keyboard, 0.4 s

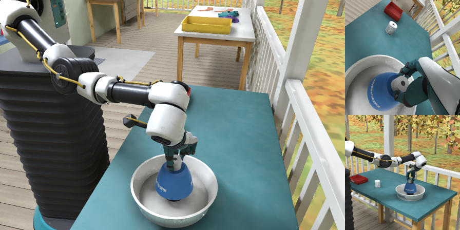R 18 500 555, 0 100 0, 37 -1 93, 32, tips 17 23 124, 24 70 126, 6 70 126, -10 43 56, -22 42 51. Base. Camera 642, 1 53 85, 100 -2 0

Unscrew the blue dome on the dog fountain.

> f1 s1 e24 z11 thumb 0 -6 0 index 0 6 0 middle 0 5 0 ring 0 -1 5 little -1 0 3
